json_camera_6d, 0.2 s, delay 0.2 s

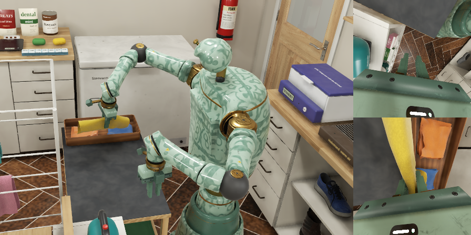R -332 28 1892, -22 71 66, -46 -68 57, 20. L -82 269 1450, -8 86 50, 90 -16 41, 20. Base. Camera 1132, 8 -86 -50
{"right": {"position": [-0.332, 0.028, 1.892], "rotation": [-0.860, 0.180, -0.477, -0.461, -0.676, 0.575], "gripper": 0.020}, "left": {"position": [-0.082, 0.269, 1.450], "rotation": [-0.436, -0.485, 0.758, 0.896, -0.161, 0.413], "gripper": 0.020}, "base": [0.000, 0.000, 0.000]}

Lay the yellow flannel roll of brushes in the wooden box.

{"right": {"position": [-0.339, 0.014, 1.922], "rotation": [-0.921, 0.117, -0.370, -0.340, -0.702, 0.625], "gripper": 0.016}, "left": {"position": [-0.082, 0.269, 1.450], "rotation": [-0.436, -0.484, 0.758, 0.896, -0.161, 0.413], "gripper": 0.020}, "base": [0.000, 0.000, 0.000]}
